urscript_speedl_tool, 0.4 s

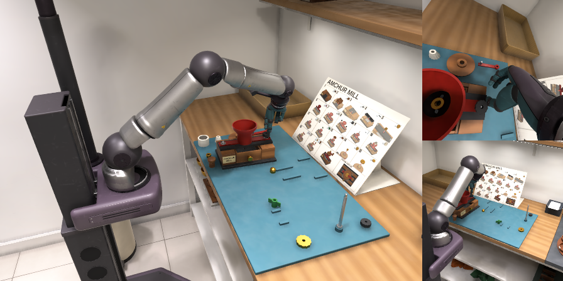R 200 642 1153, -15 98 -12, 13 14 98, 28, tips 13 27 124, 24 70 125, 6 70 125, -10 40 66, -21 39 59. Base. Camera 748, -3 51 86, 100 5 0

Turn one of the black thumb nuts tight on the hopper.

speedl(in_tool([-0.011, -0.023, 0.002, 0.00, 0.00, 0.00]), a=5)
rq_move(148)
set_thumb([0.007, -0.005, 0.001])
set_index([0.000, 0.000, 0.000])
set_middle([0.000, 0.000, 0.000])
set_ring([0.000, 0.000, 0.000])
set_little([0.000, 0.000, 0.000])
set_base([0.001, 0.000, -0.002])
